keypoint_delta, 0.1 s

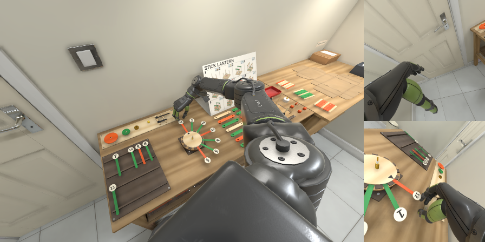R -4 577 547, -5 100 -3, -88 -6 -47, 19, tips 15 30 124, 26 65 126, 6 63 125, -10 40 66, -22 39 59. L -570 262 -175, 0 100 0, 66 0 -75, 96, tips 15 12 123, 21 -106 124, 4 -106 125, -13 -107 122, -28 -104 102. Base. Head -41 48. Camera 606, 0 74 67, 100 0 0

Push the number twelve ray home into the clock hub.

R499485500505500503497500498t500500500i499500500m500500500r500500500l500500499 L500500500500500500500500500 B500500500
